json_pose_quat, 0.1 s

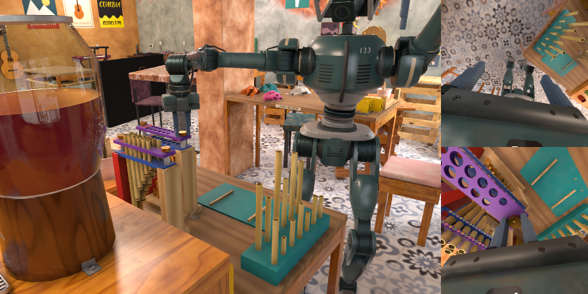R 492 -490 305, 0 0 -100, -57 82 0, 25. L 491 162 612, 0 0 -100, 0 -100 0, 110. Base. Camera 1423 -69 615, -90 -28 -34, -29 96 -2
{"right": {"position": [0.492, -0.490, 0.305], "rotation": [0.000, -0.298, 0.955, -0.002], "gripper": 0.025}, "left": {"position": [0.491, 0.162, 0.612], "rotation": [0.000, 1.000, 0.000, 0.000], "gripper": 0.110}, "base": [0.000, 0.000, 0.000]}

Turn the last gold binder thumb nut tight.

{"right": {"position": [0.492, -0.490, 0.304], "rotation": [0.000, -0.299, 0.954, -0.002], "gripper": 0.040}, "left": {"position": [0.492, 0.162, 0.612]}}
